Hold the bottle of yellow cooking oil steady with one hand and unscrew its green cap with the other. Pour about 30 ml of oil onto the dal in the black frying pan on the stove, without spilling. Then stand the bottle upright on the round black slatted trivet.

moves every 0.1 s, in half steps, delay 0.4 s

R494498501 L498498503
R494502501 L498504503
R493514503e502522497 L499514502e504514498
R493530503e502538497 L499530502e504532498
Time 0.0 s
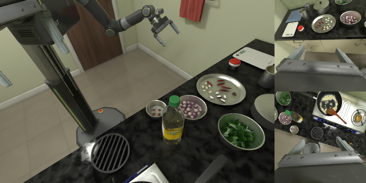C545 R450537311518597481445494417110e371491296 L543612466559566454423530444110e444601512

R494542498e502548497 L499542502e501540498
R494550498e504556493 L499550502e499542497
R494544501e502548497 L497544501e499542497
R493540503e500542500 L496540502e501540498
R492536502e500538500 L498538503e503538499
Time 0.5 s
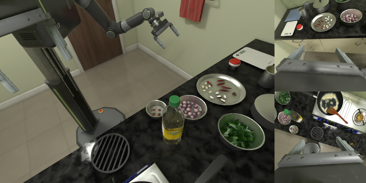C545 R450542311518597482445494417110e371495296 L543618466559567454423530444110e444605511

R492538502e500540500 L498538503e503538499
R494538501e500538500 L499536502e504538498
R494538501e500538500 L499538502e504538498
R493536500e499536502 L499536502e503538499
R492528502e497528505 L498530503e506538502
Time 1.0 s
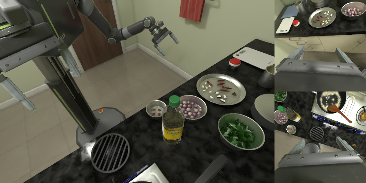C545 R450555311518597481445494417110e372508295 L543630466559567454423530444110e444617511

R493516503e495512508 L498516503e506526502
hold
R494498501
hold
hold
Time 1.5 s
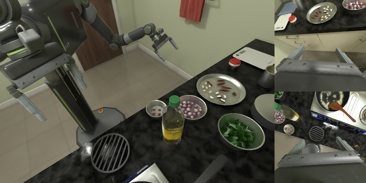C545 R450565311518597482445494417110e372518296 L543640466559567454423530444110e444628511

R498502503503500499500 L502498497502506497494
R500504507506498499500 L506494487507514493471
R507512514514496497500e508528488 L513488473519528486500
R518520524526496493500e513546480 L521482456530544476460
R531528532537496491500e511548483 L525476443537558469460
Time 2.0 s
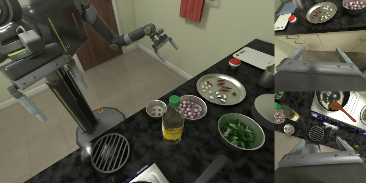C545 R450565311518597482445495417110e371518297 L543640466559566454423530444110e444629512

R539534539546496487500e509540487 L526472434542568465471
R541534543551496483500e502518494 L523470431541572462500
R541530543552500482500e495512497 L521466430539572461500
R539524539554506480500e501536491 L517464433539572458500
R540522533555510478500 L514464430537572457500
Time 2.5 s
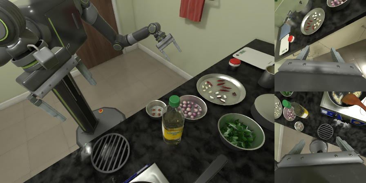C545 R457570317524597506448518416110e373525294 L548635454554567448418556488067e452626504

R539520528555516478500 L511462428534574458500
R535516523552518482500 L508460429533574457500
R532512521551520481500 L503460433531574456500
R530510517551524481500 L499458435529574455500
R526508512549528484500 L496456436527574455500
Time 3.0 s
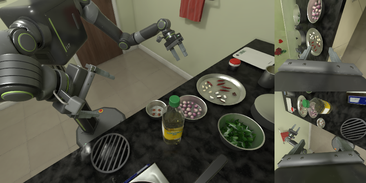C545 R470579327543575550453566441110e373535291 L554626434541569440463572558060e466618490

R525508509549530484500 L492456435525574454500
R522508503549532484500 L489456436523574453500
R518508498548532486500 L488456437523576453500
R518508495546534487500 L484454440521576454500
R515508491547536490500 L480452442519576453500
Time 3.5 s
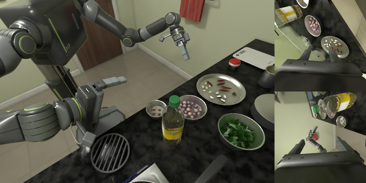C545 R480583331567536565460591491110e370556290 L554615414526572436543551575060e477606477

R512510489548536493500 L478452445519576453500
R510512488547536494500 L474454448516576453500
R510514485547534497500 L472454451513578454500
R510518485548534500500 L469454452513578454500
R511524486548532503500 L468454453512578455500
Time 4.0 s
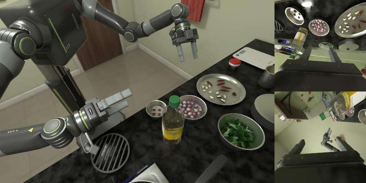C545 R486586329588499547477586545110e365581297 L551603396513576437596505526060e483592464

R514528490548528507500 L466454457511578457500
R516534494546524513500 L467454459509576456500
R517542499545520519500 L465456463508576458500
R521552509543516526500 L462456466507578459500
R529560519541510532500 L460456467506580458500
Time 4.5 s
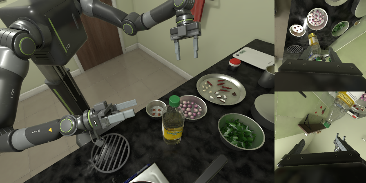C545 R491592325598485511499555583110e363606312 L543590381501581442581465452060e486576452

R531564530538502537500 L459458468506580458500
R529566536532498540500 L459458471506580461500
R521556533522494536500 L462462478506572466500
R515542529515492529500 L466468483504560472500
R509526520508494517500 L473478490503542481500
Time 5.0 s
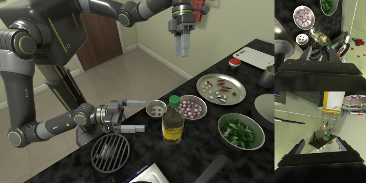C545 R498607327599508493505516599110e372622327 L533579370494587450508451413060e485560443

R502512511503496509500 L483486496500524488500
hold
hold
L496498507500500500500
hold
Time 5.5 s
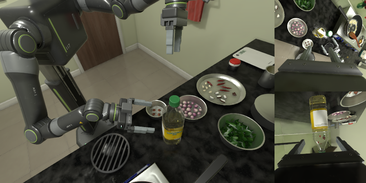C545 R503620334594533502498500600110e382627332 L525571364492591459448461424060e481548435

L495498504
hold
hold
R497496505
hold
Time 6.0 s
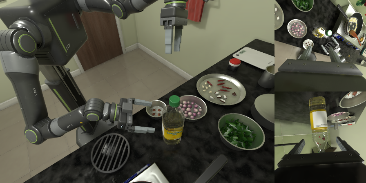C545 R503620334594534502498500600110e383627332 L525570364492591459446461425060e480548435

hold
hold
R503500502
R511506502
R524514504
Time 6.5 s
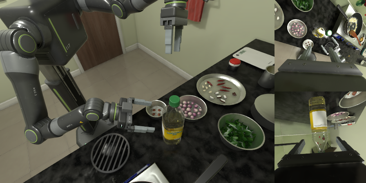C545 R503619334594534502498500600110e383627332 L525570364492591459446461425060e480547435

R538524503
R549532501
R554536502
R551530502
R546522503
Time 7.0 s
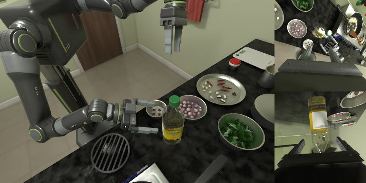C545 R507622334594534502498500600110e386628334 L525570364492591459446461425060e480547435

R534516503
R524510504
R515504503
R506502502
hold
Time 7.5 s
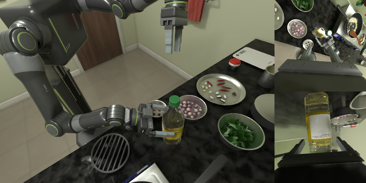C545 R522631334594534502498500600110e398630341 L525570364492591459446461425060e480547435

hold
R499496502500500500492
hold
hold
R498498503
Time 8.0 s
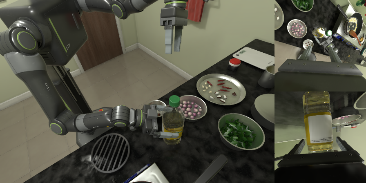C545 R525632334594534502498500600110e402630343 L525570364492591459446461425060e480547435

R498498503500500500492
hold
R498498503500500500492
hold
R499498502500500500492
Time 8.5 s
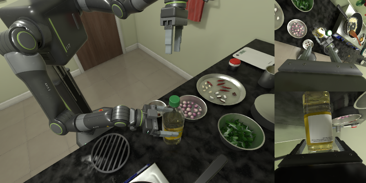C545 R525632334594534502498500600095e402630343 L525570364492591459446461425060e480547435

hold
R498498503500500500492
hold
R498496503498500499492
hold
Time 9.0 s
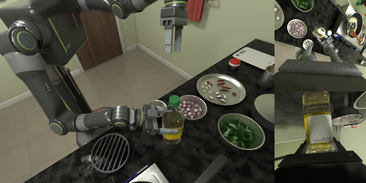C545 R525632334594534502498499600079e402630343 L525570364492591459446461425060e480547435

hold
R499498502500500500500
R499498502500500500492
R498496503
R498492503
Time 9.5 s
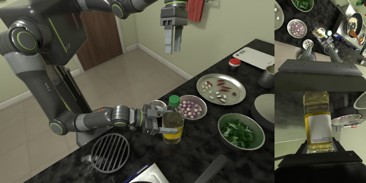C545 R525632334594534502498500600075e402630343 L525570364492591459446461425060e480547435

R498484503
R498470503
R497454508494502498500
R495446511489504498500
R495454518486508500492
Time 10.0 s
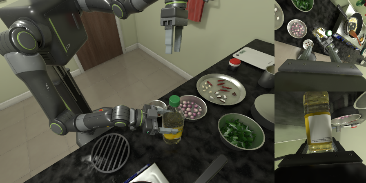C545 R525632334594535502498499600075e402630343 L525570364492591459446461425060e480547435

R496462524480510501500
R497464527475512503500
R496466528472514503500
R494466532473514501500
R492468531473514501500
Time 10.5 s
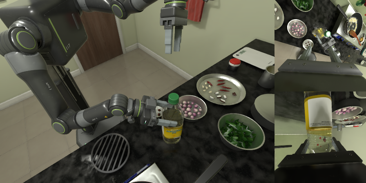C545 R524621336594535495502509600080e405630344 L525570364492591459446461425060e480548435

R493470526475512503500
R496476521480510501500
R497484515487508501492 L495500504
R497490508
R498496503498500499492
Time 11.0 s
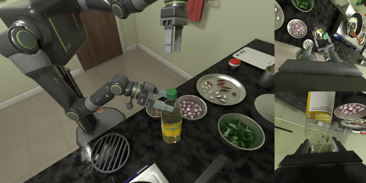C545 R523612344591533474514534593076e412634362 L525570364492591459446461425060e480547435

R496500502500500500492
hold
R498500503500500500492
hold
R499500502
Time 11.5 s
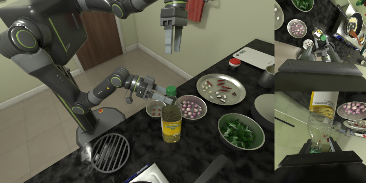C545 R523609346589531468518542589056e414634371 L525570364492591459446461425060e480547435

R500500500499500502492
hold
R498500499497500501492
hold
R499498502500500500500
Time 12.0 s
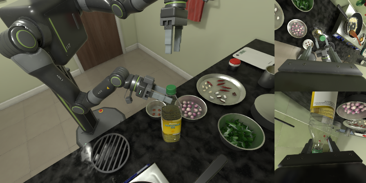C545 R523609347589532468517541590053e414634371 L525570364492591459446461425060e480547435

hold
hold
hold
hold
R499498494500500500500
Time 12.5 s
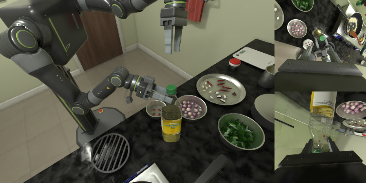C545 R523609347589532469517539590051e415634371 L525570364492591459446461425060e480547435

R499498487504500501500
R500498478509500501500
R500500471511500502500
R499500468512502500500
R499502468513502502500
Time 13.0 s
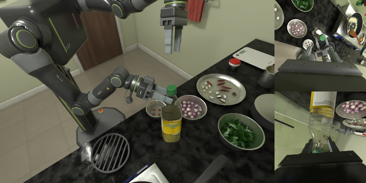C545 R523609346590533470517537591051e415634370 L525570364492591459446461425060e480547435

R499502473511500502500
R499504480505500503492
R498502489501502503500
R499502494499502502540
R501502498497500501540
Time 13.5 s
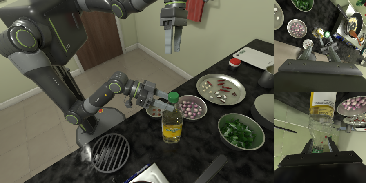C545 R523609338590537475517524596051e414631355 L525570364492591459446461425060e480547435

R500502500496500502540
R500502500497500501540
R498496503498500499540
hold
hold
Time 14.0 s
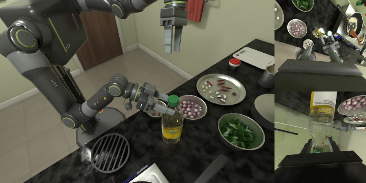C545 R523609335589538476517521596063e414630349 L525570364492591459446461425060e480547435

hold
hold
hold
hold
hold
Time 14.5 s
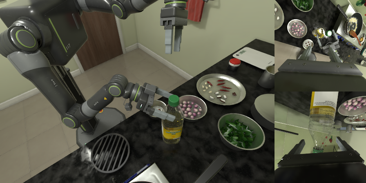C545 R523609335589538476517521596110e414630350 L525570364492591459446461425060e480548435

R498500503
R499506502503496499500
R497516501508492498500
R498524499512488496500
R498532499515484495500
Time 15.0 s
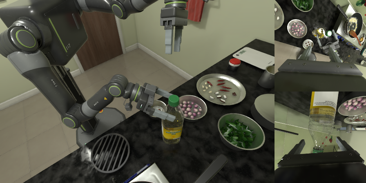C545 R523609335589538476517521596110e414630350 L525570364492591459446461425060e480547435

R498538499516482494500
R500540500515484495500
R501540503512488496500
R502540504507492497500
R502540504504496498500
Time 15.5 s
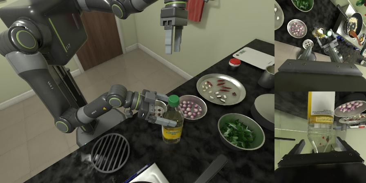C545 R523616334592537489507511599110e408629344 L525570364492591459446461425060e480547435

R502538504504498498500
R502532504503498499500
R501518503
R501508503
hold
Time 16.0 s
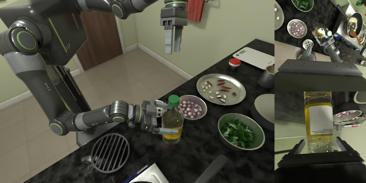C545 R525628334594534500499502600110e403630342 L525570364492591459446461425060e480548435

hold
R498496503500500500460
R498498503500500500460
R499498502500500500460
R499498502500500500460
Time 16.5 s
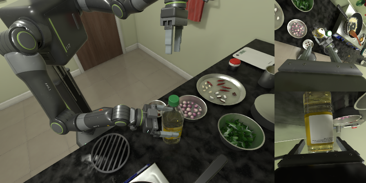C545 R525633334594534501498501600110e403631344 L525570364492591459446461425060e480548435

R499496502500500500460
R497498501500500500460
R496496502500500500490
R496494502498500499490
R498488503500500500490
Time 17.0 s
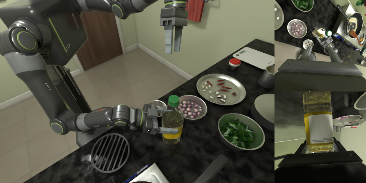C545 R525633334594534502498501600077e403631343 L525570364492591459446461425060e480547435

R499474502500500500490
R499456502
R498450503
R497454505
R497466505
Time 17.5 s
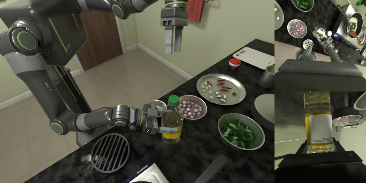C545 R525632334594535502498501600075e403631343 L525570364492591459446461425060e480548435

R498478503
hold
R498492503
hold
hold
